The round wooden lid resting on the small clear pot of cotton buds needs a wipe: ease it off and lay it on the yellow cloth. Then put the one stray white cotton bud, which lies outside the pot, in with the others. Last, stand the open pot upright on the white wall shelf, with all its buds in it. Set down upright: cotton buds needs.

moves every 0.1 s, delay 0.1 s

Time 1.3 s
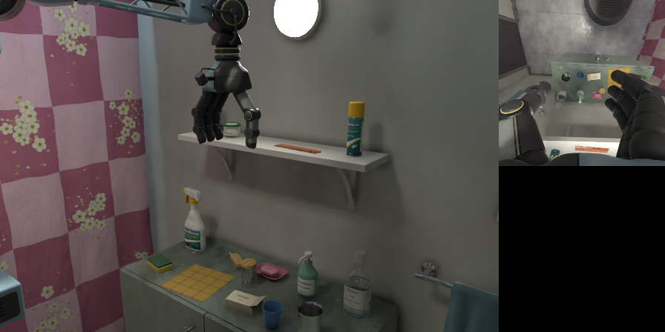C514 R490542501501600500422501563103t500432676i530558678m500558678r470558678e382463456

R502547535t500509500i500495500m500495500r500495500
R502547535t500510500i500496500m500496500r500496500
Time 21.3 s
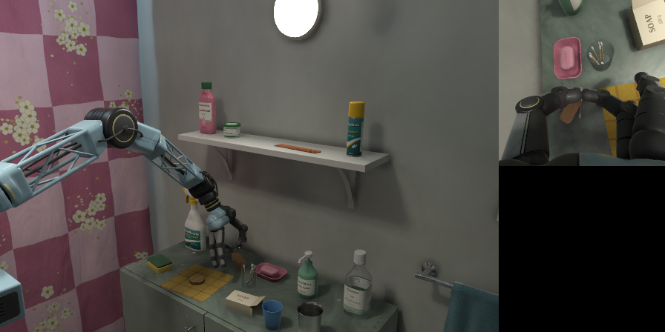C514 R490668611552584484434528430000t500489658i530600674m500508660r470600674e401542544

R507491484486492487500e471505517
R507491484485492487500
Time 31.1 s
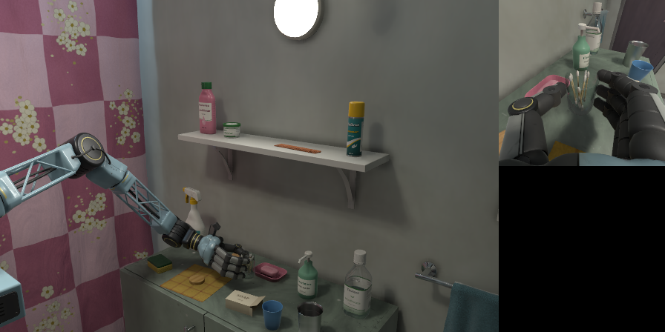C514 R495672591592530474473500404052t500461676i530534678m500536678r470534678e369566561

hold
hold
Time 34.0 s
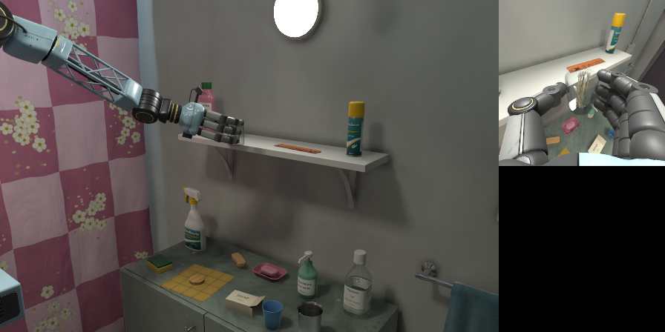C514 R488549588593529520521500402052t500461676i530534678m500536678r470534678e344476509

R530495537
R530502537
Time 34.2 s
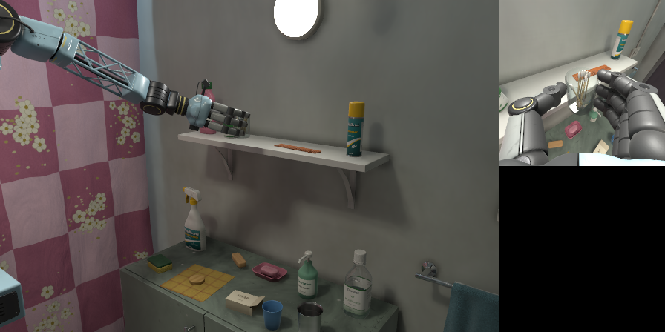C514 R493545595593530522523500403051t500461676i530534678m500536678r470534678e347478512

R529505534
R527507531501499500500
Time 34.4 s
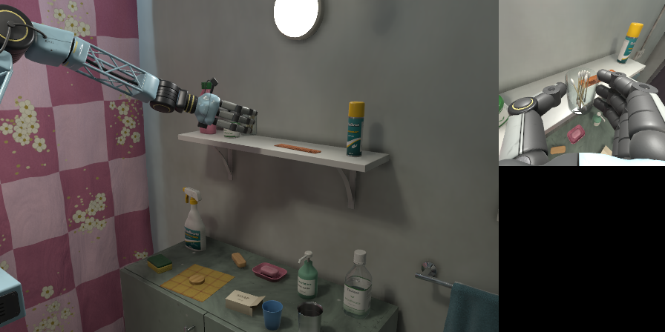C514 R499545603593529522524499403052t500461676i530534678m500536678r470534678e352482517

R521506525
R514504518
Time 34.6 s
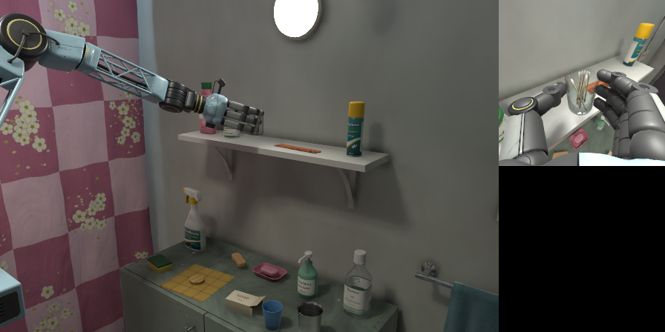C514 R504546609593530523524500403051t500461676i530534678m500536678r470534678e358487522

R506502509
hold
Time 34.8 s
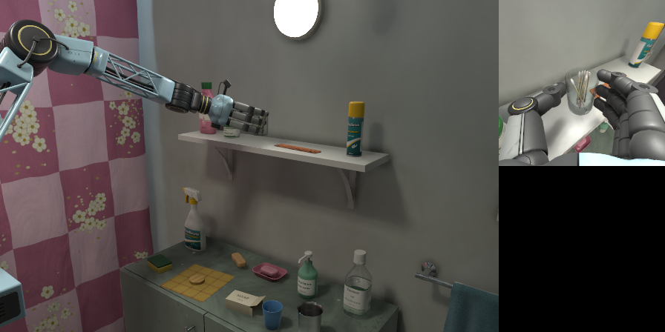C514 R508547614593530523524500403051t500461676i530534678m500536678r470534678e362490524

hold
hold
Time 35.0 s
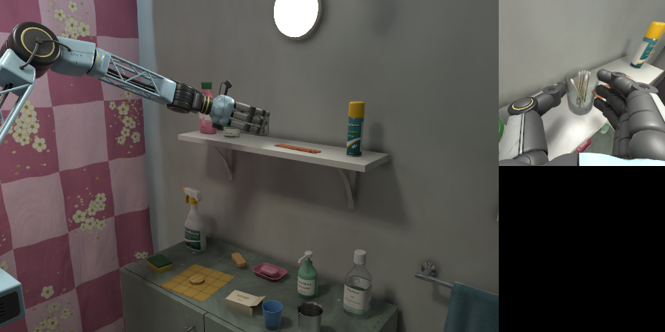C514 R508547614593529523524500403051t500461676i530534678m500536678r470534678e362490525

hold
R502507502
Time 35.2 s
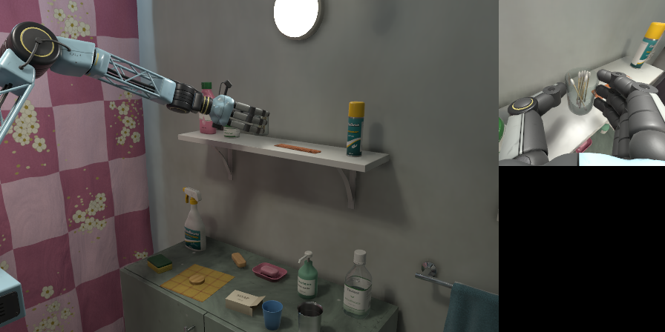C514 R508547614593529523525500403051t500461676i530534678m500536678r470534678e361490525

R504513504
R505518505
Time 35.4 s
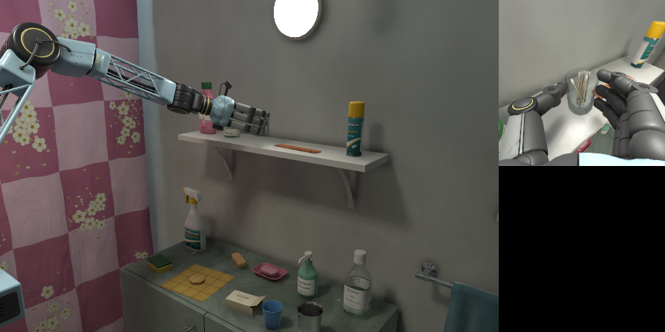C514 R508549614593529523524500403052t500461676i530534678m500536678r470534678e362491525

R504517504
R501513502
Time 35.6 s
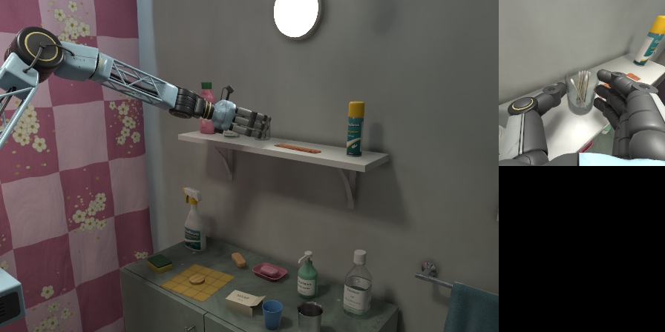C514 R510553616593529523524500403051t500461676i530534678m500536678r470534678e362494528

R500511501
R500506500
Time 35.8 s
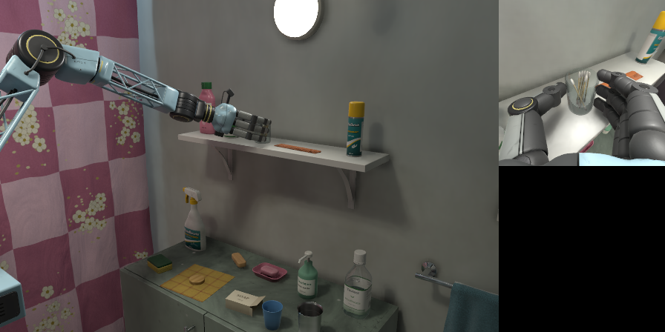C514 R510555616593529524525500403051t500461676i530534678m500536678r470534678e362495529

hold
hold
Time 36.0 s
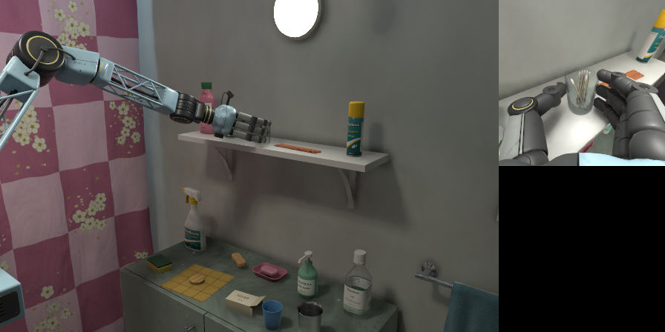C514 R509556616593529524525500403052t500461676i530534678m500536678r470534678e362495530

hold
Rt500506499i500497499m500496499r500496499
Rt500502500i500499500m500499500r500499500
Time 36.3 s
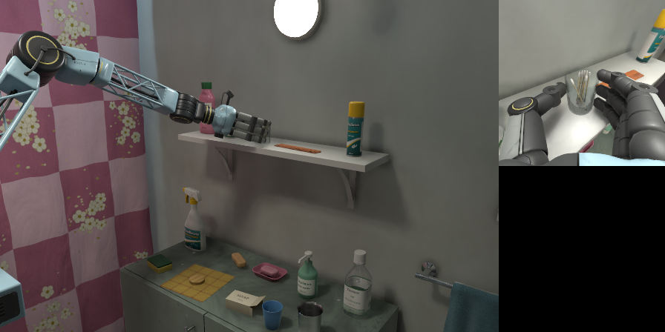C514 R510556616593529524525500403052t500461676i530534678m500536678r470534678e362495530

Rt500499500i500501500m500501500r500501500
hold
Rt500499500i500501500m500501500r500501500
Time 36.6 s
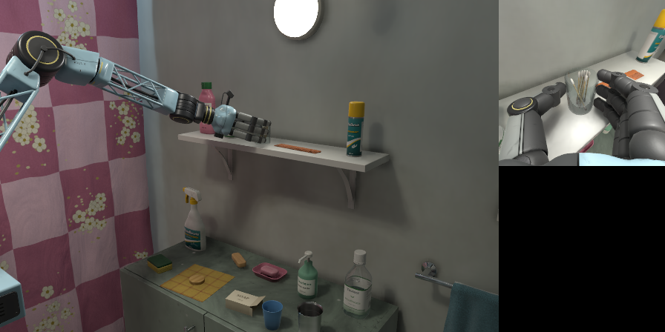C514 R509556616593529524525500403054t500459676i530535678m500536678r470535678e362495530

Ri500501500m500501500r500501500
Rt500497500i500503500m500503500r500503500
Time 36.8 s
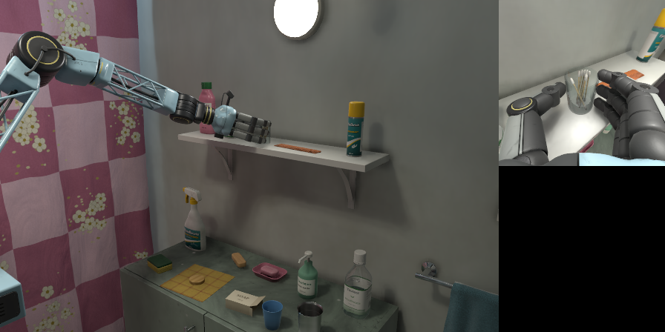C514 R510556616593529524525500403055t500459676i530535678m500537678r470536678e362496530

Rt500493500i500508500m500507500r500508500
Rt500490500i500511500m500510500r500511500
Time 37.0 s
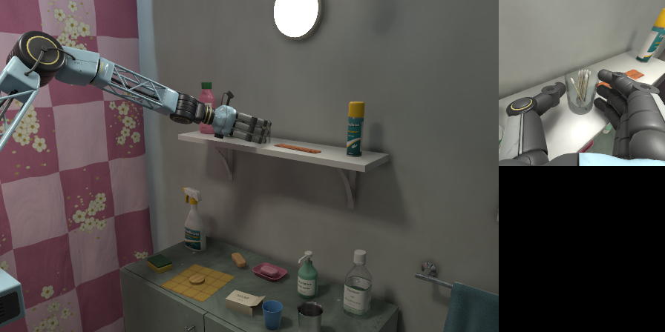C514 R510556616593529524525500403057t500458676i530537678m500538678r470537678e362496530

Rt500489500i500512500m500511500r500512500
Rt500493500
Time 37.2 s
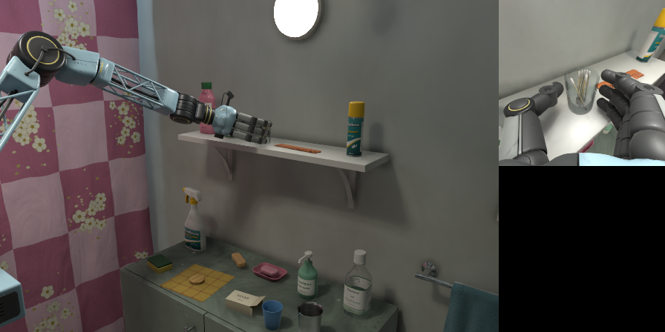C514 R510556616593529524525500403069t500452676i530544678m500545678r470544678e362496530

Rt500497500
hold
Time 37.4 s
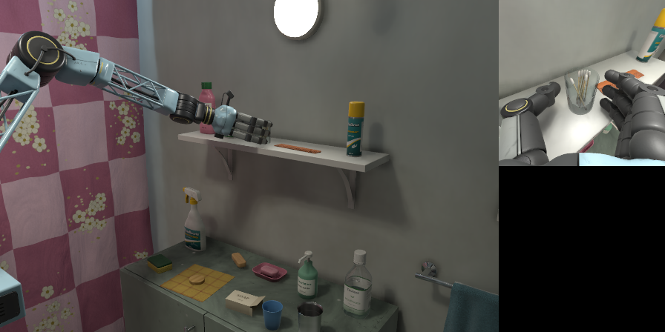C514 R510556616593529524525500403079t500448676i530550678m500550678r470550678e362496530

hold
R499500499
R492498498
R484495496
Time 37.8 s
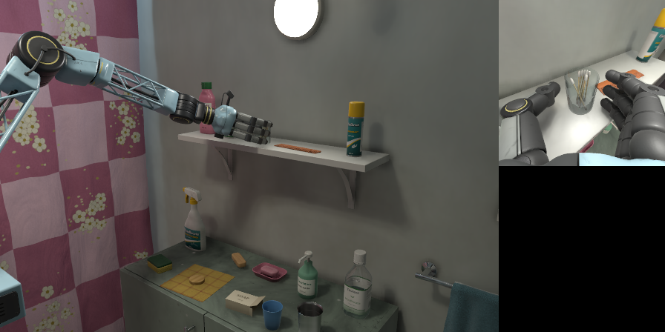C514 R510556616593529523525500403079t500448676i530550678m500550678r470550678e362495530

R473491493
R466489490
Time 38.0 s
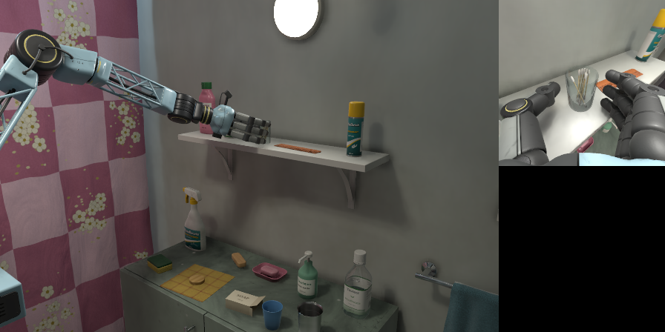C514 R506555615593529524525500403079t500448676i530550678m500550678r470550678e357492528

R461488484
R460487478
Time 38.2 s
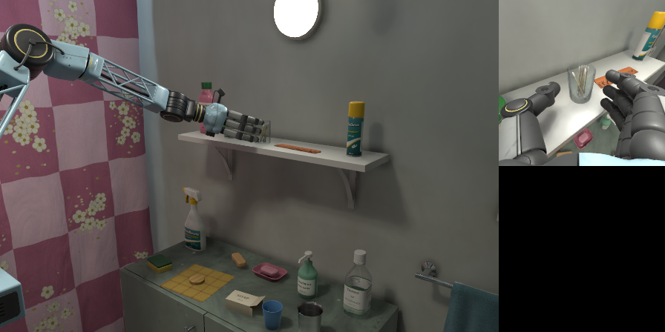C514 R500553613593529524525500403079t500448676i530550678m500550678r470550678e355490526

R462487474
R468488474
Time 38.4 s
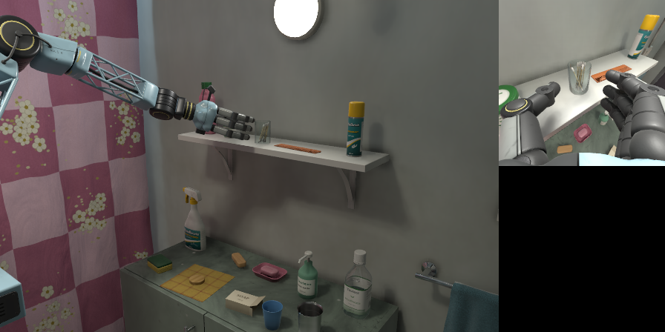C514 R492551609593529524525500403079t500448676i530550678m500550678r470550678e349485521

R476492480
R484495486
